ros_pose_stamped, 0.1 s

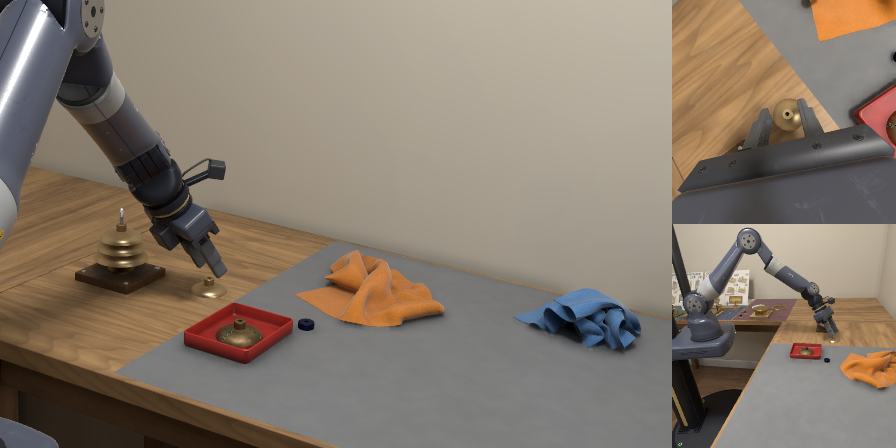R 689 -70 846, 46 -32 -83, -58 -82 0, 40. Base. Camera -688 -541 1403, 93 19 -31, 22 -97 8
pose: {position: {x: 0.6894, y: -0.0704, z: 0.8458}, orientation: {x: 0.910, y: -0.290, z: 0.282, w: 0.088}}
gripper: {position: 0.0397}
base: {forward: 0.0000, left: 0.0000, turn_left: 0.000}

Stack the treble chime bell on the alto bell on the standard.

pose: {position: {x: 0.6893, y: -0.0699, z: 0.8335}, orientation: {x: 0.910, y: -0.290, z: 0.282, w: 0.089}}
base: {forward: 0.0002, left: -0.0001, turn_left: 0.000}
